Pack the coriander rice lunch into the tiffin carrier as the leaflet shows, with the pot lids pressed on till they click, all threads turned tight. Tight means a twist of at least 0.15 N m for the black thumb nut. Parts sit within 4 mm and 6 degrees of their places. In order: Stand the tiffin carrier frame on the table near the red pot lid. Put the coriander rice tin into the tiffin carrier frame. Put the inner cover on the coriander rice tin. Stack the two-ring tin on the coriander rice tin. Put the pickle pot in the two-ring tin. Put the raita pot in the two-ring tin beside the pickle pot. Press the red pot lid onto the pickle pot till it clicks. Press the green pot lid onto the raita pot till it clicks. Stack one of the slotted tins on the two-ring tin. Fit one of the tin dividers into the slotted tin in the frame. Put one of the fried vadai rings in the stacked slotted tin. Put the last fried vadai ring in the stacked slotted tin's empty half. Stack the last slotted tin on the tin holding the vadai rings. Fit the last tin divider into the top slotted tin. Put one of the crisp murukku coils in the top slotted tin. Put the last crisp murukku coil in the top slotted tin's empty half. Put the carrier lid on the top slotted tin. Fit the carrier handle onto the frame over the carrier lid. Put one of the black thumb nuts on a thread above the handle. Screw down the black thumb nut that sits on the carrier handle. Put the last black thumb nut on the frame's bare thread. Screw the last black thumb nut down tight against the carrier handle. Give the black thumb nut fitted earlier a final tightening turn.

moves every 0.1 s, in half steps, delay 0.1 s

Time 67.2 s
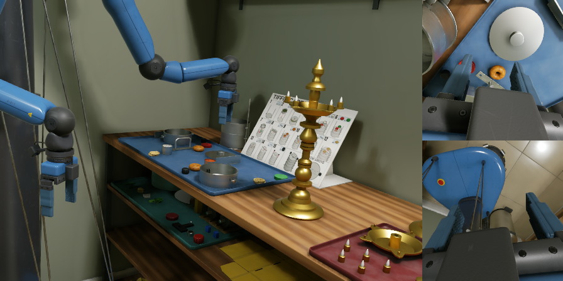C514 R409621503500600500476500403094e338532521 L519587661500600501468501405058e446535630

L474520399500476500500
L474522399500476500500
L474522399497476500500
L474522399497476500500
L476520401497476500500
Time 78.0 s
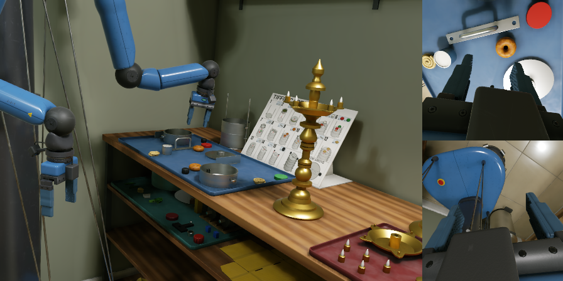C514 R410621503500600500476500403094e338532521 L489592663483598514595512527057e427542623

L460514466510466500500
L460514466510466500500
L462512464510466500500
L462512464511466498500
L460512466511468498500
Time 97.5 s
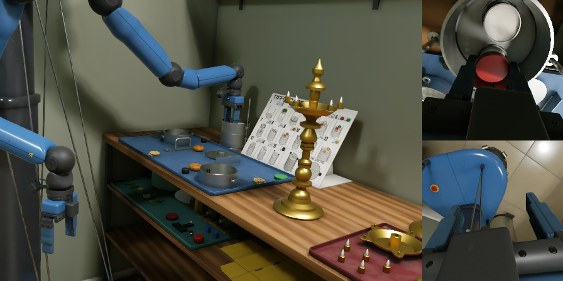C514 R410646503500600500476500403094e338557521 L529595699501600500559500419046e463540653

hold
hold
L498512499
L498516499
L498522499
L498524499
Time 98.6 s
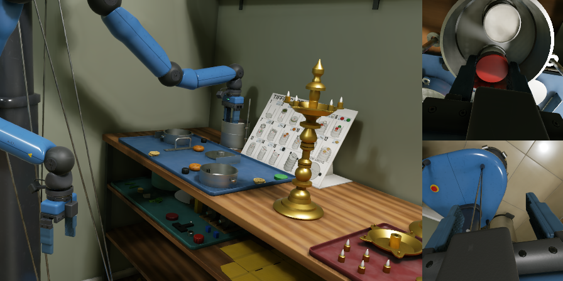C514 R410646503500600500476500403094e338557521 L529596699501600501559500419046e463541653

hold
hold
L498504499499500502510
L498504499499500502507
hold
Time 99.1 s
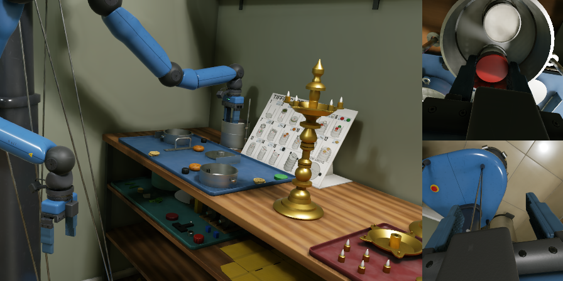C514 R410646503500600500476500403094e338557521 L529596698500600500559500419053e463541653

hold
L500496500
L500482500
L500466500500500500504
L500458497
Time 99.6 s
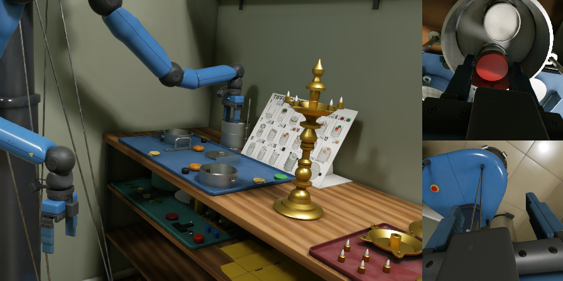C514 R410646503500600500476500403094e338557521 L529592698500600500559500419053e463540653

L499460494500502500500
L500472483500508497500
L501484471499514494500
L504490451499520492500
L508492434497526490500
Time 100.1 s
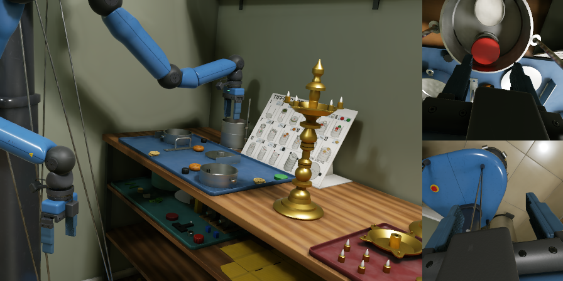C514 R410646503500600500476500403094e338557521 L529585692505600500550497413057e461544649

L517496423495530489500
L523502418495532489500
L528508414497534490500
L534512413497534490500
L537516413497534488500
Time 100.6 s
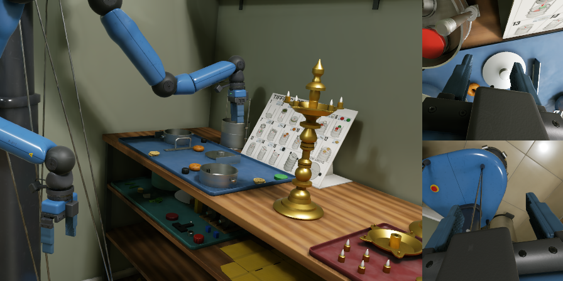C514 R410646503500600500476500403094e338557521 L536586669513599494521491403057e459550639

L535520412497532488500
L538520411495532489500
L539520412498534489500
L539522412499534487500
L538524411499532487500
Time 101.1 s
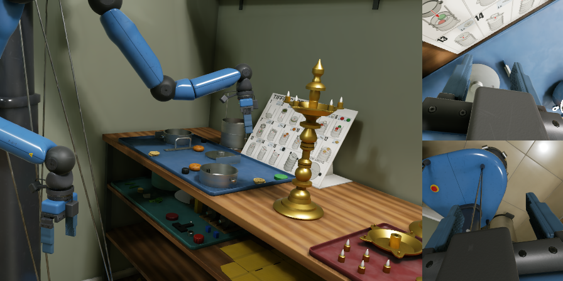C514 R410646503500600500476500403094e338557521 L547592645521597486488489401057e460552630

L539524410499532487500
L541522411499534487500
L541520411501532486500
L539522412501532486500
L537522416501532486500
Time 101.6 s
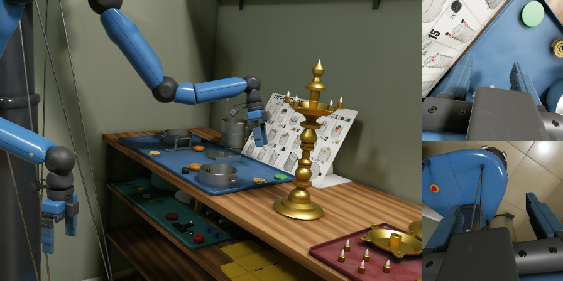C514 R410646503500600500476500403094e338557521 L558599620527594479457493410057e463551622

L537518423502528487500
L531514438501522488500
L521510454502516491500
L515508466500512493500
L512506474502510494500
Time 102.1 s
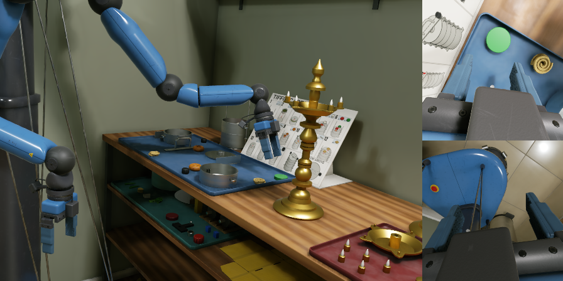C514 R410646503500600500476500403094e338557521 L565603604531592475439499420057e467549616

L505504486
hold
L500500500498500499500
hold
hold
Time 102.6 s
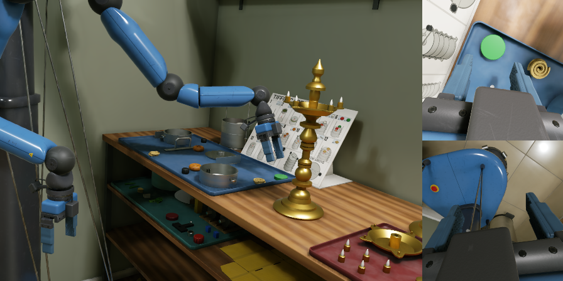C514 R410646503500600500476500403094e338557521 L566604602532591474438500422057e467549616

L508518493
L515536486
L520546483
L522548484502500501500
L519542487
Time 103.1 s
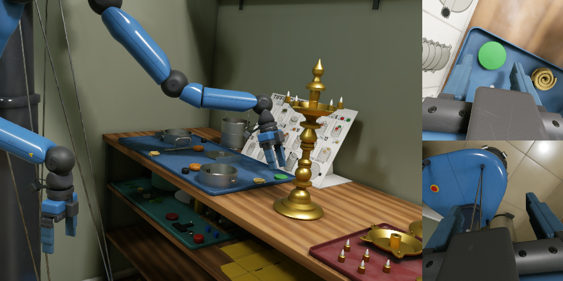C514 R410646503500600500476500403094e338557521 L570613599531591475437500422057e473543614

L514532491
L506518495
hold
hold
L500498500500500500482
hold
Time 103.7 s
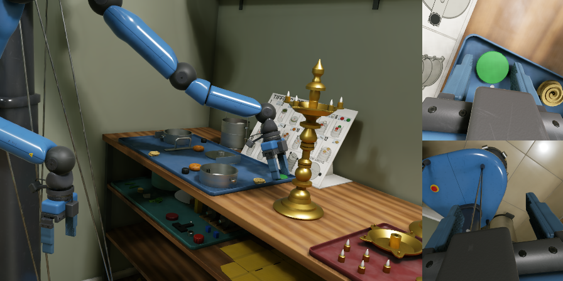C514 R410646503500600500476500403094e338557521 L572618598532591475437500422057e478538614

L500500500
hold
hold
hold
hold
hold
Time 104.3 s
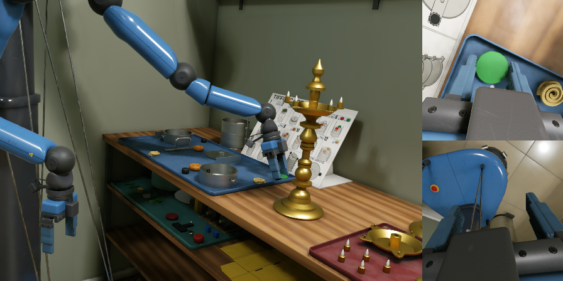C514 R410646503500600500476500403094e338557521 L572618598531591475437500422046e478538614

L500476500500500500490
L500456500
L498454503
L494462508500498500500
L488464523499492502500
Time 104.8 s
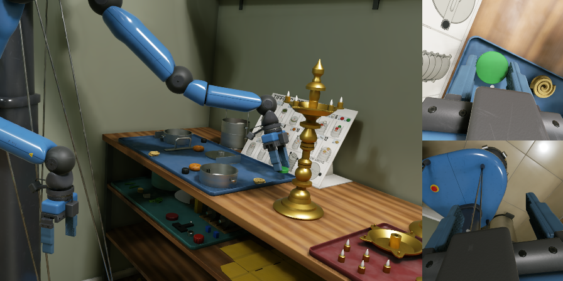C514 R410646503500600500476500403094e338557521 L571609598532591475438500421046e474542614

L482464539500488503500
L471462560502480504500
L461462580501474506500
L455466591501470506500
L453470595501468506500
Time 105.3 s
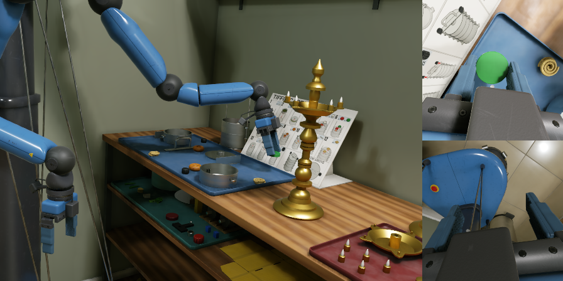C514 R410646503500600500476500403094e338557521 L563599616533593482455499411046e464551620

L453474597502468504500
L455476599502466504500
L456478597502466504500
L458478598502466504500
L457478600502466501500
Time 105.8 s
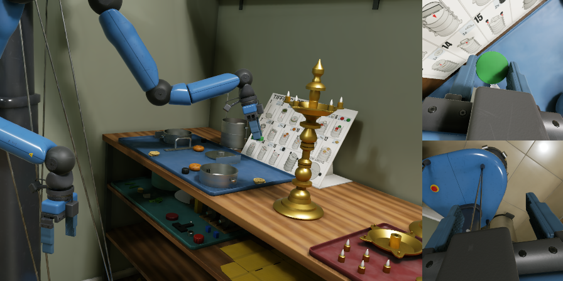C514 R410646503500600500476500403094e338557521 L550592643534594494486499401046e455556627

L458478601503466500500
L460478599503466500500
L461478600503464500500
L463480602503464500500
L466482604501464498500
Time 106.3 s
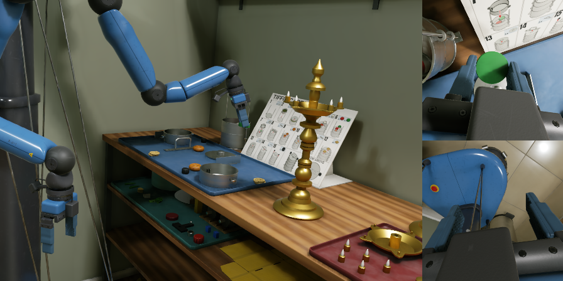C514 R410646503500600500476500403094e338557521 L539586671534594507519501402046e451557634

L472488606502464497500
L478494605502464497500
L494500602502464494500
L513504594502468494500
L522506571502476497500
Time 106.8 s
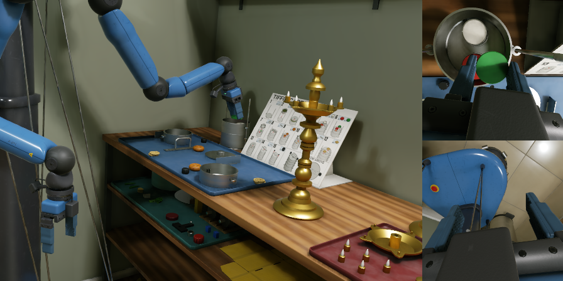C514 R410646503500600500476500403094e338557521 L536585699533592519550500413046e453553644

L526504549502484497500
L527504535502490497500
L522502524501494498500
L513500512
hold
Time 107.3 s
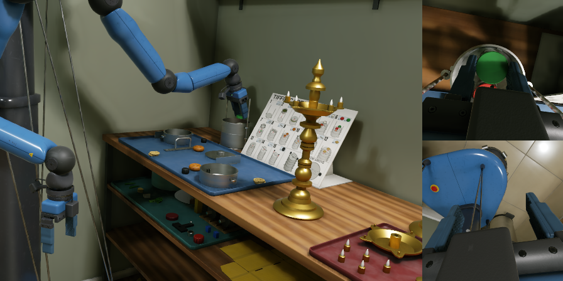C514 R410646503500600500476500403094e338557521 L542586708533592524558500419046e458547649

hold
hold
hold
L498518496
L495536494500498497500
L496536495
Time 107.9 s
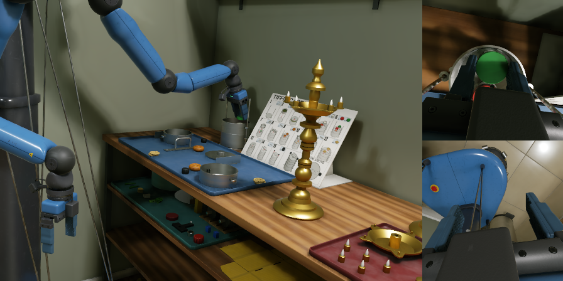C514 R410646503500600500476500403094e338557521 L541590707533591524558500419046e457548648

L498524499
L500520500
L500518500
L500510500
hold
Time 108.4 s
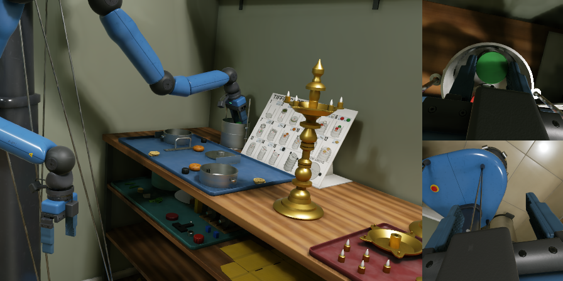C514 R410646503500600500476500403094e338557521 L541594707534591524559500419046e456549648

hold
L500510500
L500516500
L500520500
L500524500
hold
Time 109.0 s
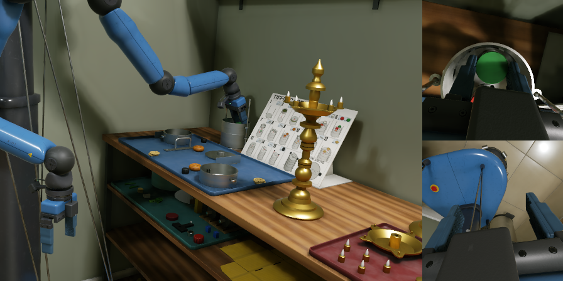C514 R409646503500600500476500403094e338557521 L541595707535590525559500419046e456549648

L498522499
L498514499
L498504499
hold
L498502499
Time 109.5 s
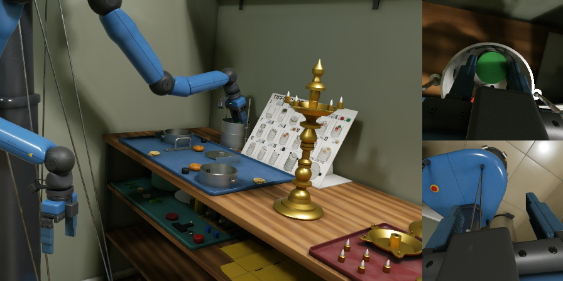C514 R410646503500600500476500403094e338557521 L541595707534591524559500419046e456549648

hold
hold
hold
L500504500499500502510
L500504500499500502507
hold
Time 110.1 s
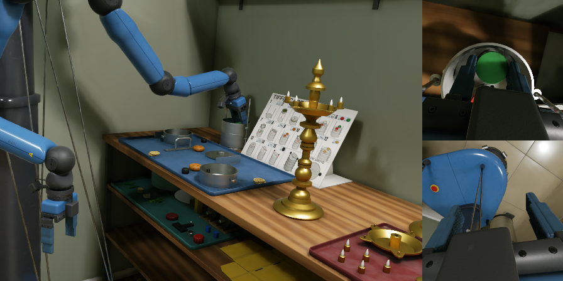C514 R410646503500600500476500403094e338557521 L541595707534591524559500419046e456549648

hold
hold
L500498500
L498494499
L498482499
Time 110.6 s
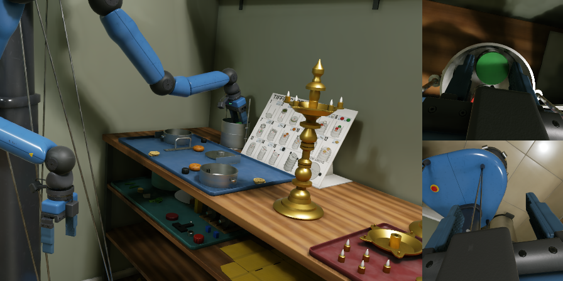C514 R410646503500600500476500403094e338557521 L541595707534591524559500419053e456549648

L500466500
L498456499
L496456495500502500500
L489470487500504503500
L482486477500504503469
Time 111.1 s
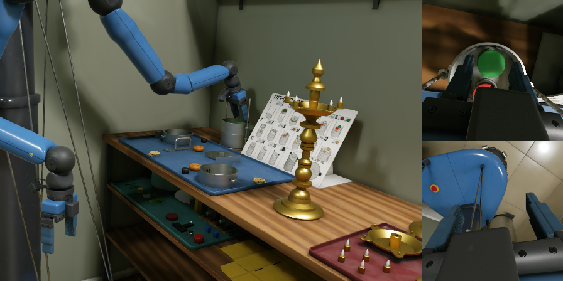C514 R410646503500600500476500403094e338557521 L541586706534591524558500418053e456549648

L472494457500506503500
L466496438501510506500
L466500418501514508500
L471506407503516510500
L481516407502518511500
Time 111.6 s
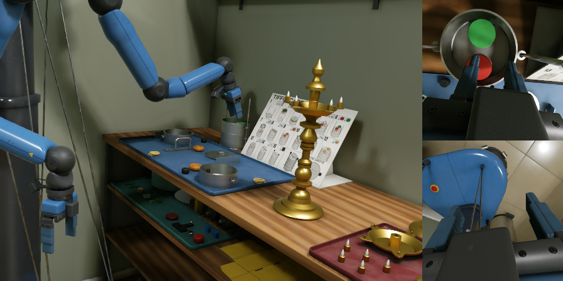C514 R410646503500600500476500403094e338557521 L532585690531592522550504413025e448557637

L490526416500518510500
L497532440501514508500
L499532464500512507500
L503532480498510506500
L505528486499508504500
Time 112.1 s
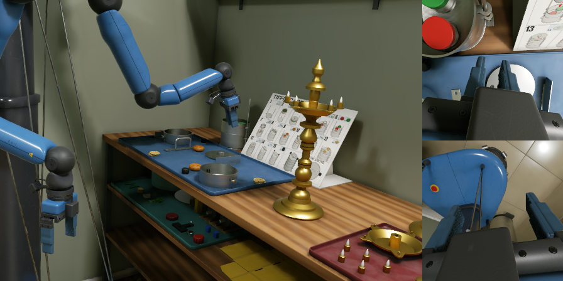C514 R410646503500600500476500403094e338557521 L530592673526595519537508407022e445560631

L503516492
hold
hold
hold
L499500502
hold
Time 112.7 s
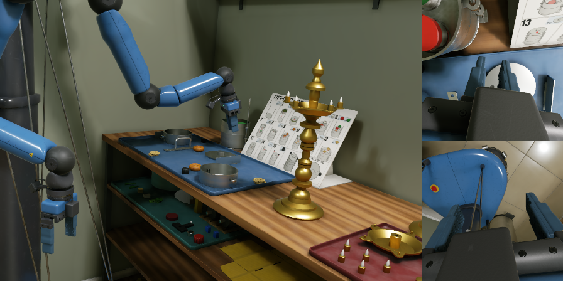C514 R410646503500600500476500403094e338557521 L531595672526595518534508406022e445560631

L499500502
hold
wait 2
R500496500 L500496500
R500484500e500484500 L500484500e500484500
R497468500e500466500 L500468500e500468500
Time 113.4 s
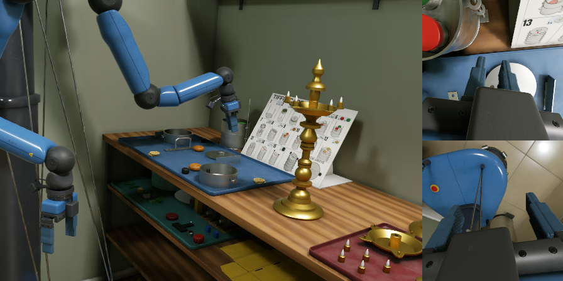C514 R410646503500600500476500403094e338556521 L531594672526595518534508406022e445559631

R497456500e499458502 L500456500e500458500
R500448500e497458500 L498448499e502458501
R500452500e498458499 L500450500e502458501
R500458500e500460500 L500458500e500458500
R500460500e502460501 L500462500e500460500
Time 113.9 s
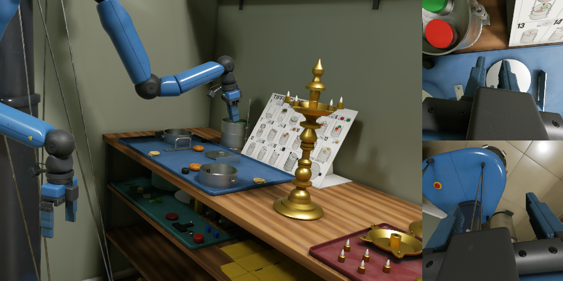C514 R409633503500600500476500403094e337544521 L531582672526595518534508406022e446548631

R501460498e500460500 L500460500e500460500
R500460500e500460500 L500460500e500460500
R500466500e503462500 L500466500e498460499
R500480500e504470498 L500480500e498468499
hold
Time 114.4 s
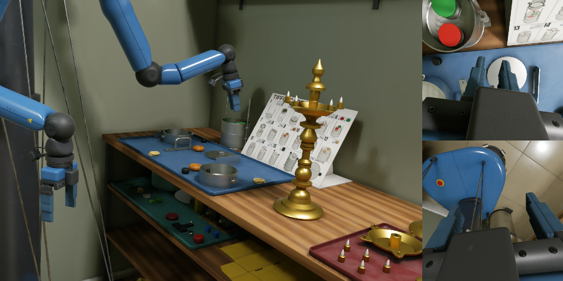C514 R409623503500600500476500403094e338534521 L531572672526595518534508406022e445537631

R500500500
hold
hold
hold
L495502484500504503500
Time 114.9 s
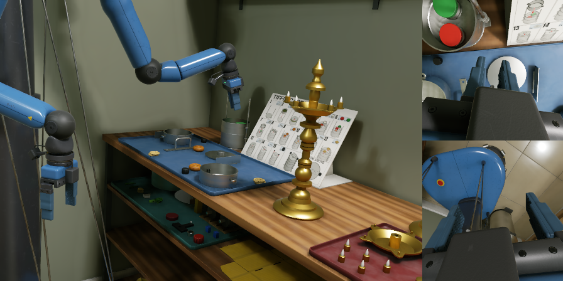C514 R410623503500600500476500403094e338534521 L531572672526595518534508406022e445537631

L489506467500508503500
L486510458499510504500
L487510451501510506500
L481514434501514508500
L474522414500520510500
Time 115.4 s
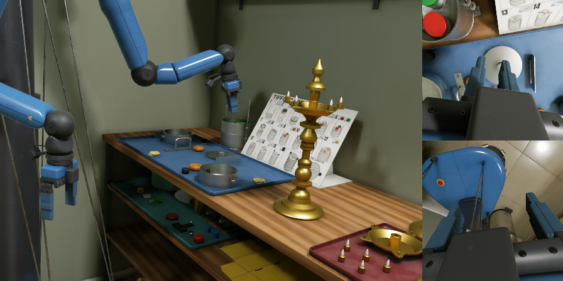C514 R409623503500600500476500403094e338534521 L527575660522596516524510404022e441540625

L471524404498522509500
L470524399498522509500
L470524399499524512500
L472524400499524512500
L472524400497524510500
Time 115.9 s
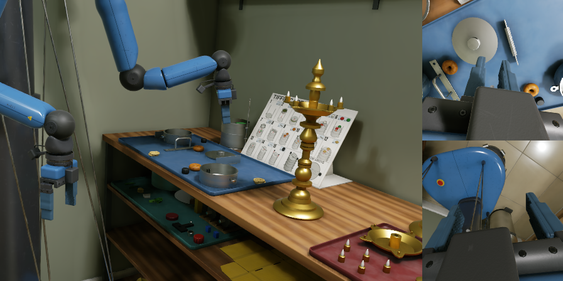C514 R409623503500600500476500403094e338534521 L519581632516598512502512401022e433543617

L472524400497524508500
L470526399496522509500
L469524400497522510500
L469524400497524510500
L470524399496524509500
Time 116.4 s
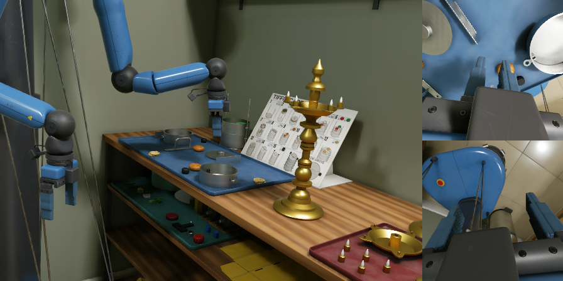C514 R409623503500600500476500403094e338534521 L511588605509599507479509403022e427544612

L472526400494524508500
L472526400494524508500
L472524403495522506500
L475520409495522506500
L480516429495518506500
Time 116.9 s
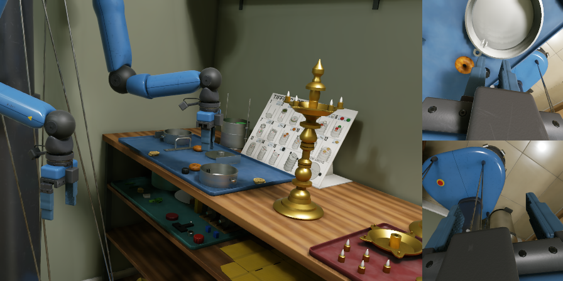C514 R409623503500600500476500403094e338534521 L503595578503600502458503410022e427544607

L486512448496512505500
L488510462496508502500
L491508468496508502500
L494504481
hold
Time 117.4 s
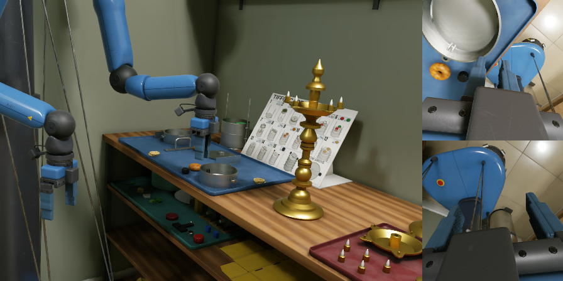C514 R409623503500600500476500403094e338534521 L500598567500600500450500413022e429544604

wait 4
L501498498
hold
hold
hold
L511512495
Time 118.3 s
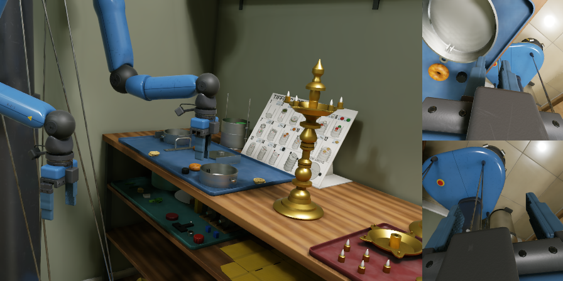C514 R409623503500600500476500403094e338534521 L500598567500600500450500413022e429544604

L521526488
L529532484502502501500
L530534482
L522536487
L512538494
